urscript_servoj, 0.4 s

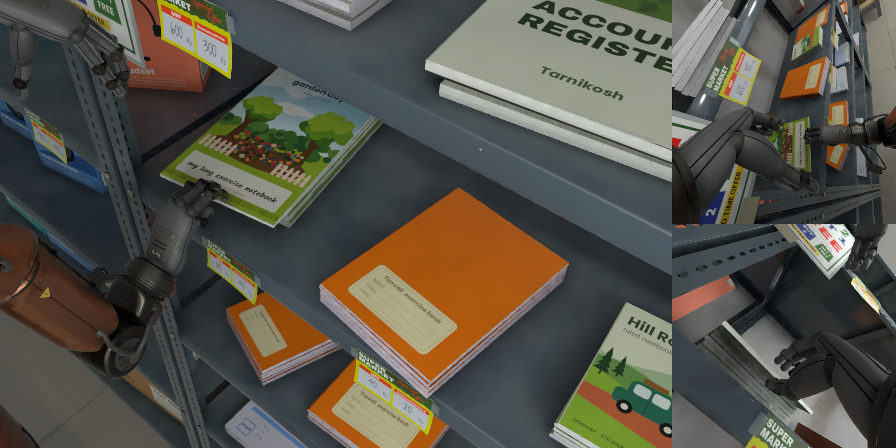R joints -67 103 -16 80 16 -91 4, 359 392 40, 57 76 -32, 20 25 95, 20, tips 12 23 104, 18 56 106, 3 56 105, -11 56 102. L joints 14 -32 -20 140 -7 30 -38, 248 351 259, 0 0 -100, -100 0 0, 81, tips 13 10 103, 18 -89 104, 3 -89 105, -11 -90 102. Torso joints 439. Camera 459 -280 708, 7 68 -73, 100 -10 0
servoj([-1.1675, 1.7973, -0.2769, 1.3879, 0.2728, -1.5894, 0.0739]) # right
rq_move(192) # right
set_thumb([0.012, 0.023, 0.104]) # right
set_index([0.018, 0.056, 0.106]) # right
set_middle([0.003, 0.056, 0.105]) # right
set_ring([-0.011, 0.056, 0.102]) # right
servoj([0.2520, -0.5651, -0.3545, 2.4472, -0.1145, 0.5176, -0.6648]) # left
rq_move(0) # left
set_thumb([0.013, 0.010, 0.103]) # left
set_index([0.018, -0.089, 0.104]) # left
set_middle([0.003, -0.089, 0.105]) # left
set_ring([-0.011, -0.090, 0.102]) # left
set_torso([0.439])

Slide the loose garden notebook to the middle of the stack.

servoj([-1.1592, 1.7876, -0.2811, 1.3226, 0.2637, -1.5185, 0.0593]) # right
set_index([0.018, 0.055, 0.106]) # right
set_middle([0.003, 0.055, 0.105]) # right
servoj([0.2517, -0.5638, -0.3549, 2.4465, -0.1143, 0.5170, -0.6649]) # left
